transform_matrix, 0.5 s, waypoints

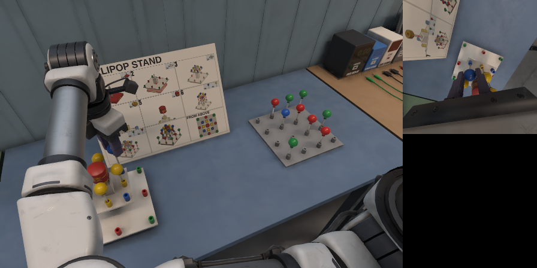R 736 193 196, 2 -2 -100, -96 -29 -1, 26. Base. Camera 299 259 636, 56 -42 -72, -61 -79 -2
matrix: 0.288 -0.957 0.022 0.736 -0.957 -0.289 -0.023 0.193 0.028 -0.014 -1.000 0.196; gripper: 0.026
base: 0.000 0.000 0.000

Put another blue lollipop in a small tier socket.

matrix: 0.289 -0.957 0.023 0.737 -0.957 -0.290 -0.026 0.192 0.031 -0.014 -0.999 0.176; gripper: 0.023
